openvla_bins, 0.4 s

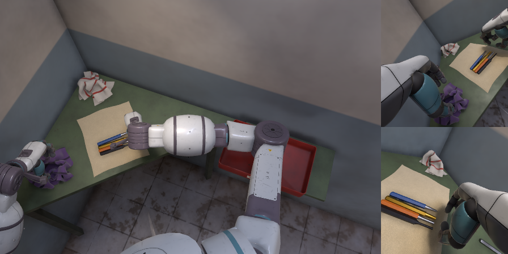R -228 26 1361, -2 42 91, -26 -88 40, 13, tips 24 34 133, 26 82 135, 8 54 93. L -505 133 1158, 0 43 90, 5 90 -43, 60, tips 21 -18 153, 30 -98 155, 6 -99 154. Base. Camera 1286, 0 -43 -90

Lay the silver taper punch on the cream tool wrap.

186 111 135 129 130 128 29 128 128 128 128 128 128 128 128 128 128 128 128 128 128 128 128 128 128 128 128 128 128 128 128 128 128 128 128
